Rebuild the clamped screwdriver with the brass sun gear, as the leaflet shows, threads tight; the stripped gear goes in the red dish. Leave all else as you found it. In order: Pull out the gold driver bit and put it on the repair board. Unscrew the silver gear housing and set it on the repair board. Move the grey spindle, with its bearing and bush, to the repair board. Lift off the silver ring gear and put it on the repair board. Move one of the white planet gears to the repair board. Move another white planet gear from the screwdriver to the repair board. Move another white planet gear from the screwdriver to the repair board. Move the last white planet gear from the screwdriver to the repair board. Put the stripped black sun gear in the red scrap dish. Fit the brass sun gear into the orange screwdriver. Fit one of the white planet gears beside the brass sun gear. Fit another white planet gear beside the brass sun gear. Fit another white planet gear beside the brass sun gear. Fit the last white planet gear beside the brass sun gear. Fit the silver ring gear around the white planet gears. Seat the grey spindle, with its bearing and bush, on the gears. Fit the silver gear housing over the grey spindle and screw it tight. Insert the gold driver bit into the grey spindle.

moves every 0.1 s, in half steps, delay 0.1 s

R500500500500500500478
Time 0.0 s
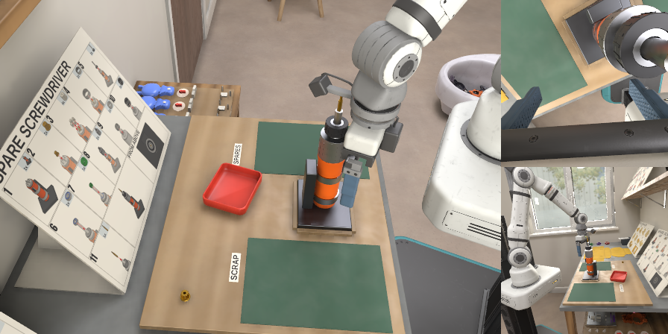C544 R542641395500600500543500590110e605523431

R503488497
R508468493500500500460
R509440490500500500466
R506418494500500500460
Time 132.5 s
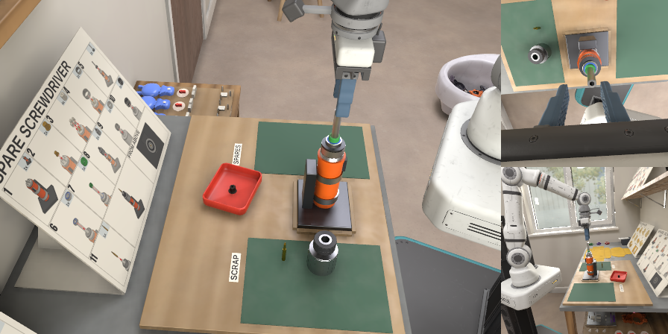C544 R533613408500600500507500600041e615521439

R490530410
R492552416500500500507
R493572431
R493586443498500501507
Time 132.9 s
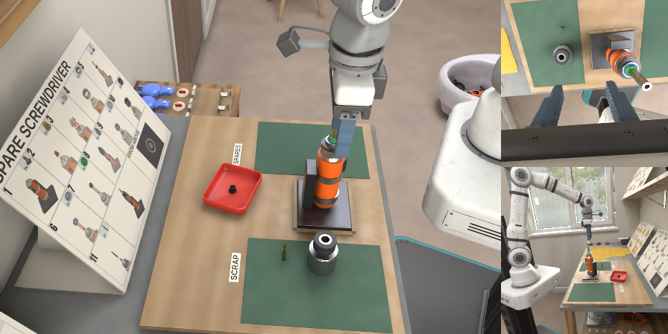C544 R531618390500600501507499600055e606523431

R494592458
R496596470
R497598480
R500594487
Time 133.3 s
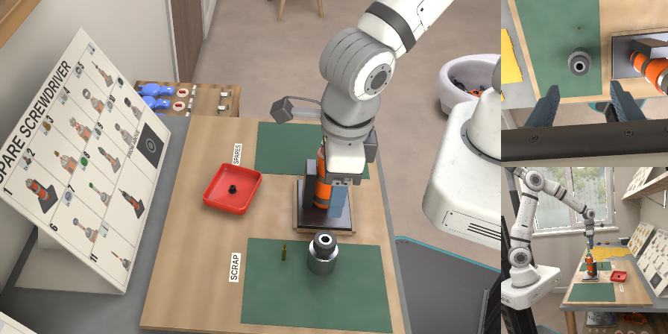C544 R529638380500600500507500600062e595528422

R501574496
R499550498
R500526500
hold
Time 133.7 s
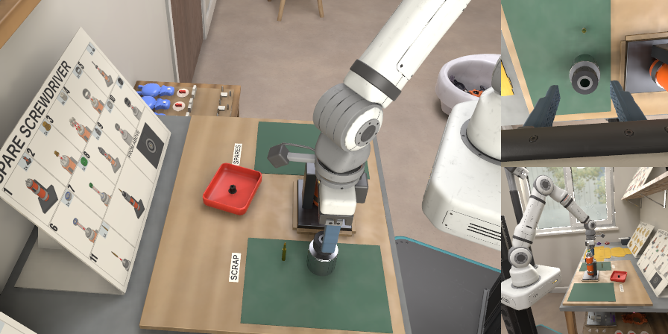C544 R529654378500600500507500600062e587533416

hold
hold
hold
R501528502
R501554502
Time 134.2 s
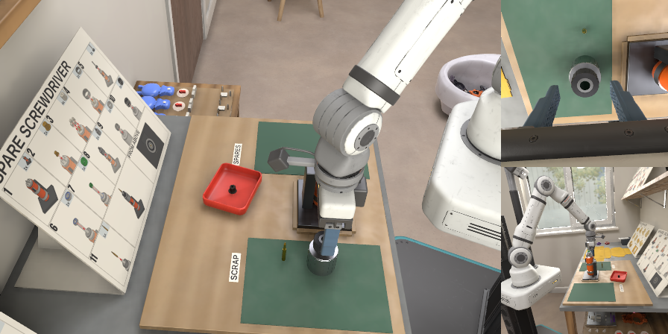C544 R529656378500600500507500600062e586533416

R498558501
R500548500
R503536501500500500500
R500528500
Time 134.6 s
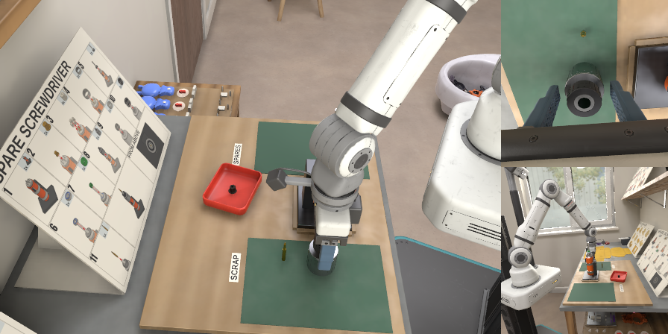C544 R529667379500600500507500600062e580538412

R500518500
R500510500
hold
R500502500
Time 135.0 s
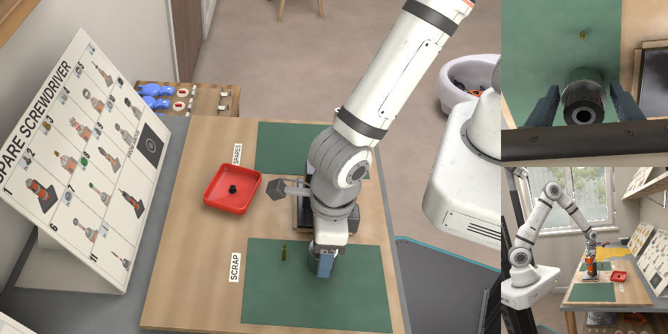C544 R529671379500600500507500600062e578540410

R500500500500500500460
R500500500500500500460
R500500500500500500460
R500500500500500500460
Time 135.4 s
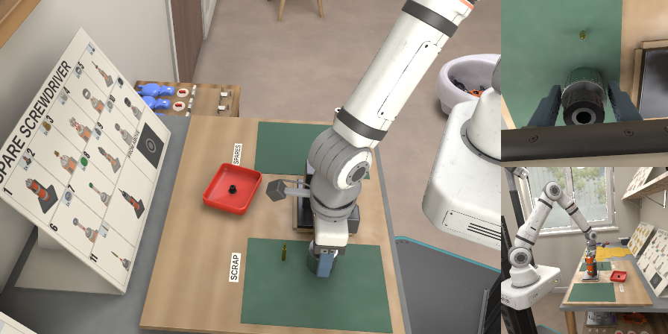C544 R529672379500600500507500600053e578540410

R500500500500500500490
R500500500500500500490
R500500500500500500490
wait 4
R500486500
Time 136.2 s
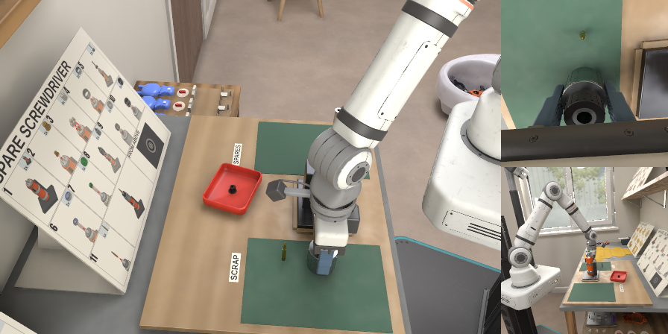C544 R529672379500600500507500600048e578540410

R500472500
R500460500
R500452500
R500444500
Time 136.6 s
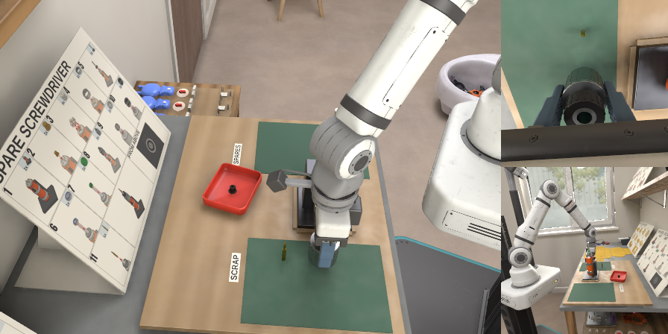C544 R529665379500600500507500600048e580538412

R500436500
R501424502
R501414504
R501406510
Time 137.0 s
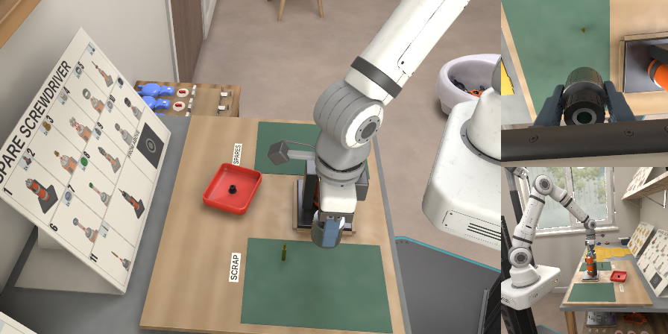C544 R529650379500600500507500600048e588532417

R502404516
R502406523
R505410532
R504414543
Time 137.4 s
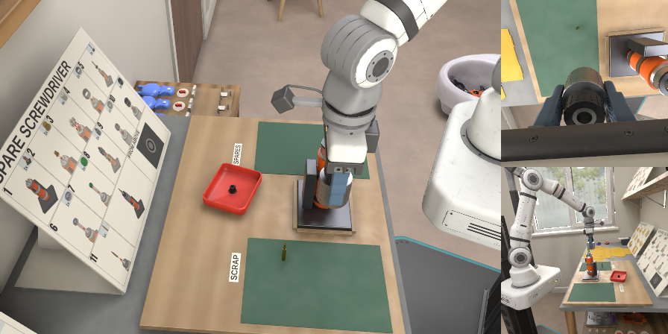C544 R530630383500600500507500600048e598526425

R506418553
R508430565
R509442573
R509458580
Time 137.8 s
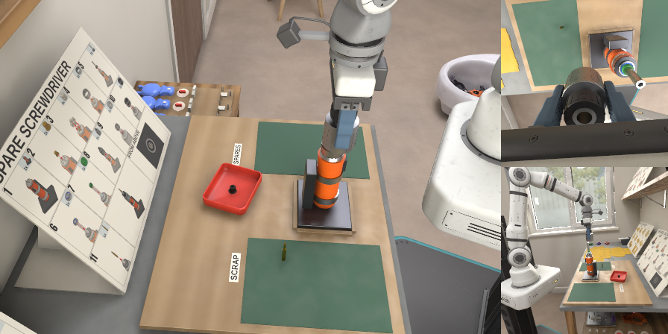C544 R532613396500600500507500600048e609522433

R511476579
R507494563
R504512541
R501538521
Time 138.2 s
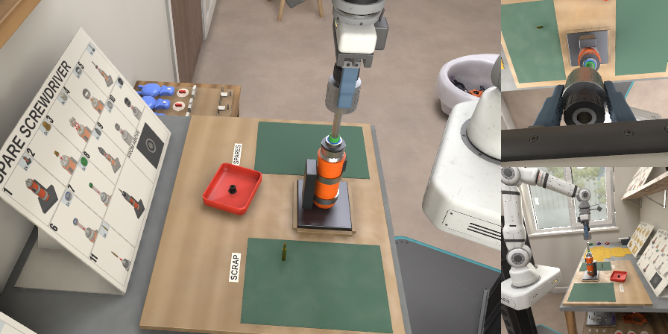C544 R534609411500600500507500600048e617521439

R500560506
R500560500
R501546497
R502524499
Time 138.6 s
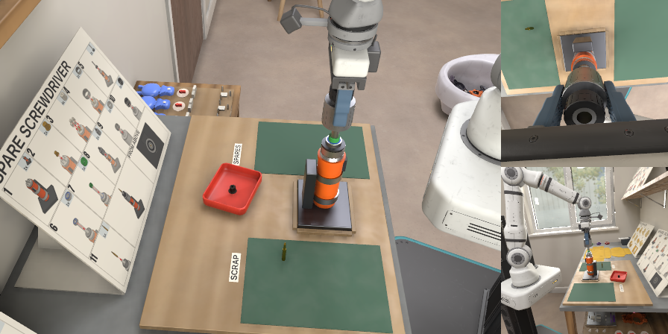C544 R534620412500600500507500600048e614521439

R500508500
hold
hold
R500500500
R500504500
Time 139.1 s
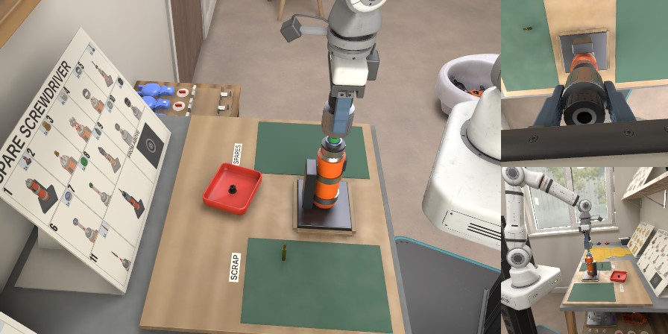C544 R534623412500600500507500600048e612521438

R500508500
R500508500
R500506500
hold
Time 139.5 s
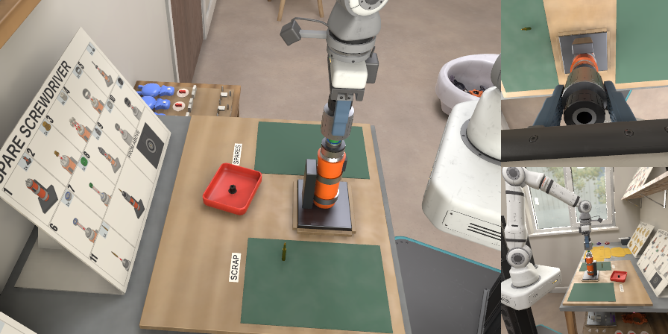C544 R534624412500600500507500600048e611522438

hold
hold
R502510499500454500500
R502522499500408500500
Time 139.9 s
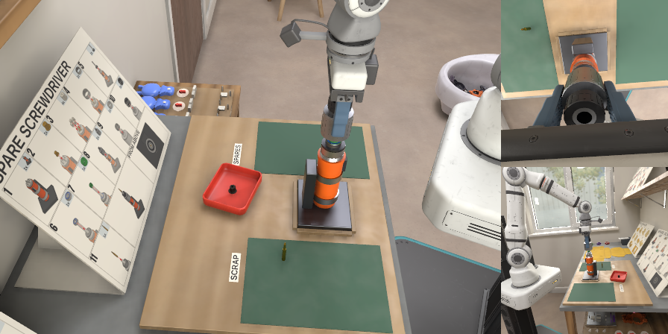C544 R534625412500600500503500600048e611522438

R500526500500392500500
R500522500500392500500
R501516502500392500500
R500510500500392500500
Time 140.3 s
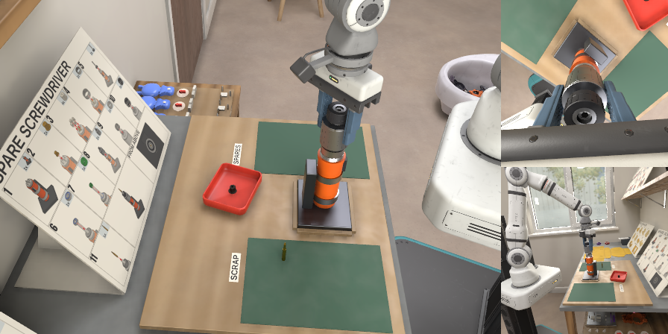C544 R534630412500600500429500571048e609522437

R500506500500392500500
R500504500498392501500
R500502500498392501500
R500502500501392502500
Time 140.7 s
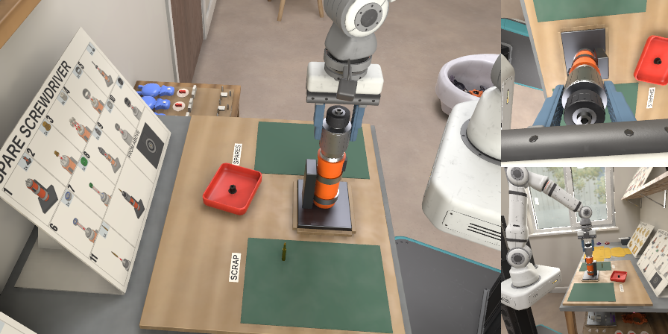C544 R534632412500600500400500496048e608522437

R500502500501392502500
R500500500500392500500
R500498500500390500500
R500498500500390500500
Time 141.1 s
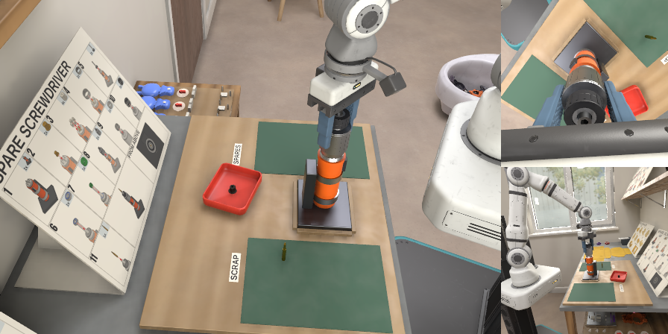C544 R534632412500600500435500424048e607522437

R500500500498392501500
R500500500498400501500
R500498500500438500500
R500498500500478500500
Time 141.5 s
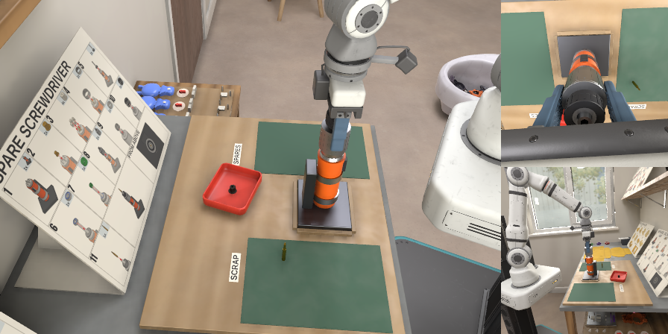C544 R534632412500600500505500400048e608522437

hold
R500500500500500500500
R500500500
R500508500
R500514500
